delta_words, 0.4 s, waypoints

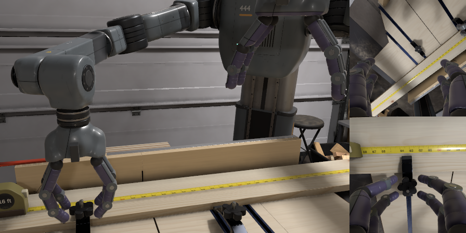R -187 363 573, 0 100 0, 97 0 24, 47, tips 22 -33 176, 22 34 175, -22 33 176, -22 -33 176. L 191 103 554, 0 100 -1, -87 0 50, 151, tips 22 88 176, 22 -88 176, -22 -88 176, -22 88 176. Camera 449, 0 29 96, 100 -1 0

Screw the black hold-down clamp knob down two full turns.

R left 1 near 1 ccw 47 close 1t500500500i500500500m500500500r500500500 L right 0 tipaway 0
